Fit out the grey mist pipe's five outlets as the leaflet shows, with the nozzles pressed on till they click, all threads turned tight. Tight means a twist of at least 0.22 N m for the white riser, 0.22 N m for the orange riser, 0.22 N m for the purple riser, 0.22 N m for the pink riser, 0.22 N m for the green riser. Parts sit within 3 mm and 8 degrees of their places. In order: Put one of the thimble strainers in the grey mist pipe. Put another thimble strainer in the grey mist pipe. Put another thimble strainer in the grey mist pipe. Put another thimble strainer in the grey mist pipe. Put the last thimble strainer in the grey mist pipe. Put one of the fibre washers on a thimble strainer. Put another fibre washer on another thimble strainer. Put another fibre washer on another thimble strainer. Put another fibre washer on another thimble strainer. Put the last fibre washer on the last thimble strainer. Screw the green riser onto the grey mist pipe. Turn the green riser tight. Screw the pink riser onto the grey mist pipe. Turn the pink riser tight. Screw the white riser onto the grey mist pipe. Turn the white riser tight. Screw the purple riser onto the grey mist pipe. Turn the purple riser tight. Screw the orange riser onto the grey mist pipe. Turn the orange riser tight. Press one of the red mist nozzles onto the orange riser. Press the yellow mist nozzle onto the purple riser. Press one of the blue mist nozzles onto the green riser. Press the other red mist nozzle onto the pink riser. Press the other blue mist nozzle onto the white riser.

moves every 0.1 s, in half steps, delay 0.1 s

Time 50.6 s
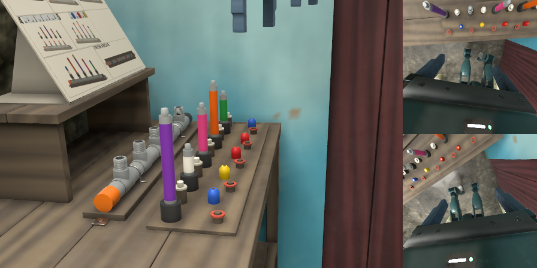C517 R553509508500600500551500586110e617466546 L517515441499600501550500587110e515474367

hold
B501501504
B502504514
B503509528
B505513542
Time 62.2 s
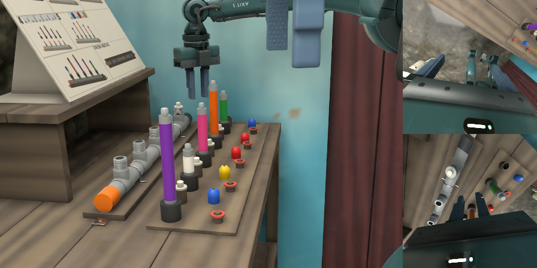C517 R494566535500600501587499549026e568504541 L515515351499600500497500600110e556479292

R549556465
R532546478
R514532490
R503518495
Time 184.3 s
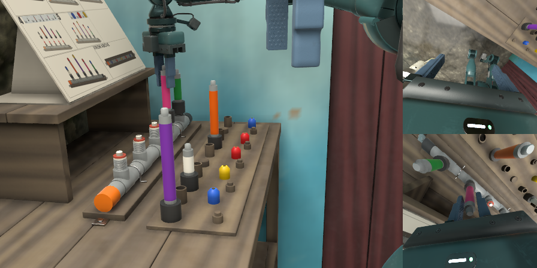C517 R473554521501600501572500431029e547497529 L515515351499600500497500600110e556479292

R500500500500392498500
R500500500500392498500
R500500500500390500500e500498500
R500500500500390500500
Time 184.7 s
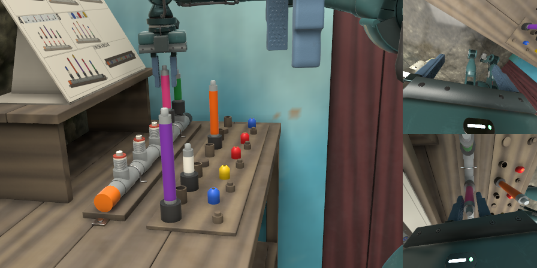C517 R473554521501600501600499507029e547498529 L515515351499600500497500600110e556479292

R500500500498392500500
R500500500500392500500
R500500500500392500500
R500500500500404500500
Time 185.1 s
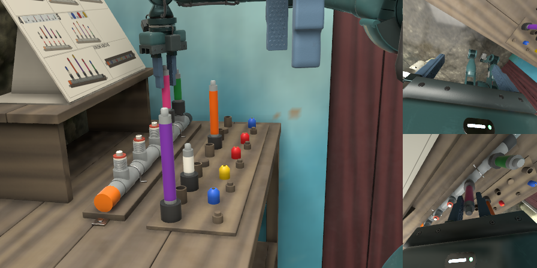C517 R473554521501600501562499578029e547499529 L515515351499600500497500600110e556479292

R500500502500426500500e500498500
R500500500500454500500
hold
R500500500500496500500
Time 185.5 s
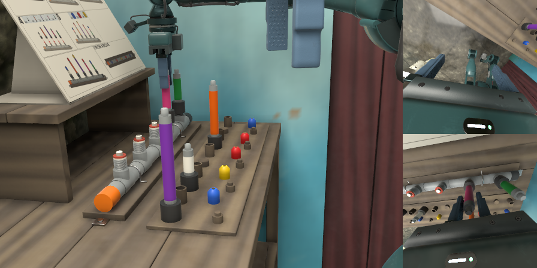C517 R473554521501600500511499599029e547499529 L515515351499600500497500600110e556479292

hold
R500500500500500500471
hold
hold
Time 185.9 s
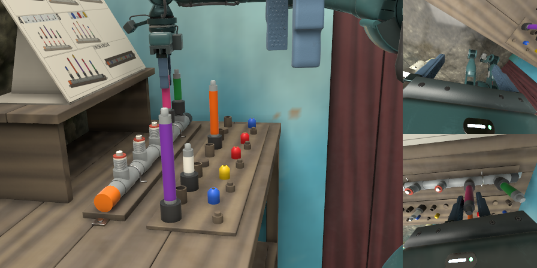C517 R473554521501600500509499600029e547499529 L515515351499600500497500600110e556479292

hold
R500500502500524500500
R500500502500562500500
R500500502500588500500
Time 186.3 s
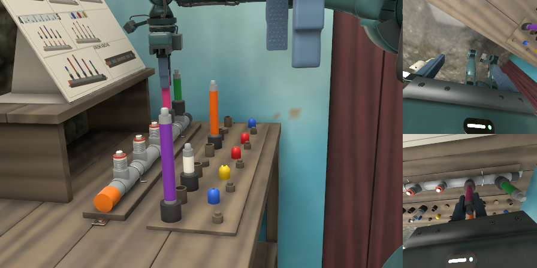C517 R473554521501600500511500599019e547499529 L515515351499600500497500600110e556479292

R500500502500598500500
R500500502500600500500e498494499
R500500502500598500500
R500500502500598500500
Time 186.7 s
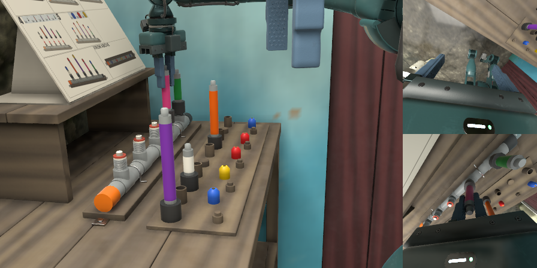C517 R473554521501600500576499565019e547498529 L515515351499600500497500600110e556479292

R500500502500598500500
R500500502500600500500e500492498
R502500501500600500500
R502500501500590500500
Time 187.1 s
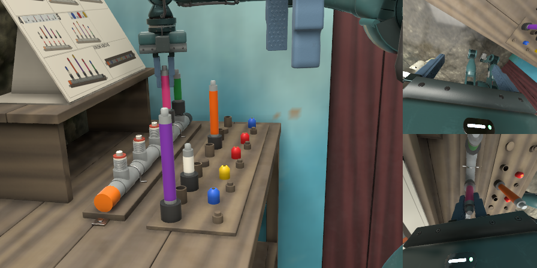C517 R472554520501600500600499497019e547498529 L515515351499600500497500600110e556479292

R502500501500574500500
R502500501500560500500
R502500501500548500500
R502500501500532500500
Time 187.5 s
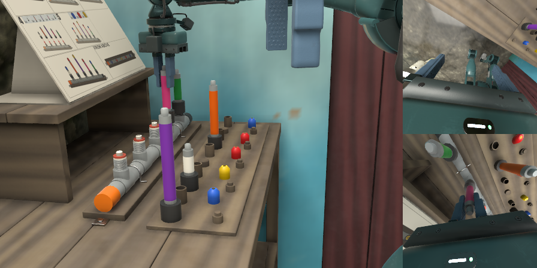C517 R472554521501600500584500445019e547497529 L515515351499600500497500600110e556479292

R502500500500516500500
hold
hold
R502500500500504500517
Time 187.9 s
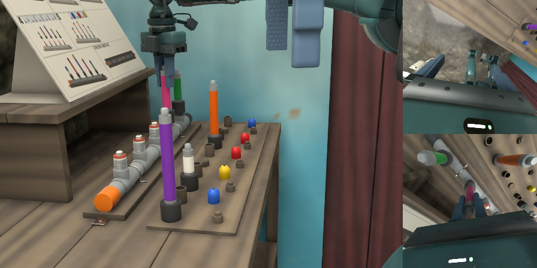C517 R473554521501600500576500435019e547497529 L515515351499600500497500600110e556479292

hold
hold
hold
hold
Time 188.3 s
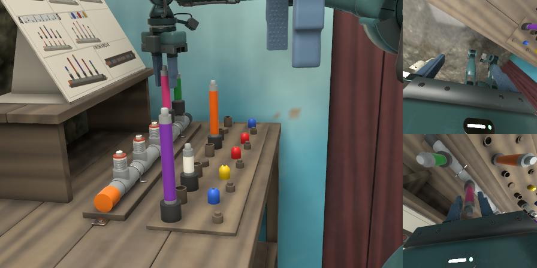C517 R473554521501600500575500433036e547497529 L515515351499600500497500600110e556479292

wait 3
R498502499
hold
R500502500
hold
hold
R500474500
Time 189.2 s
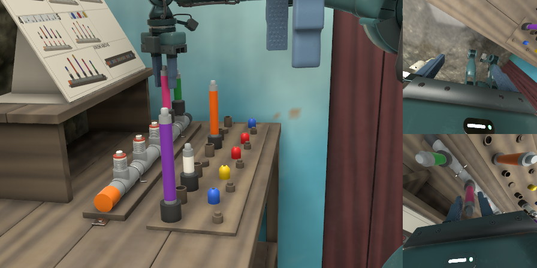C517 R473555521501600500574500433036e547497529 L515515351499600500497500600110e556479292

R500446500
R501428498500498500500
R502428493500494500500
R506442476500484500500e500472494
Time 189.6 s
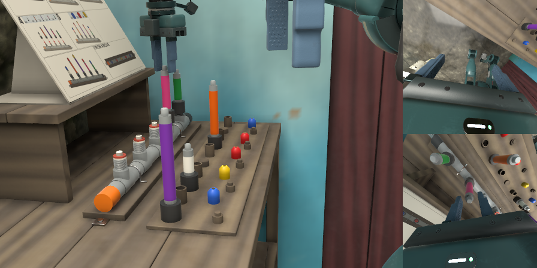C517 R473543520501600500575500434036e547494528 L515515351499600500497500600110e556479292

R509460454500474500500
R512480441500468500500
R513498437500466498500
R512510439500464498500
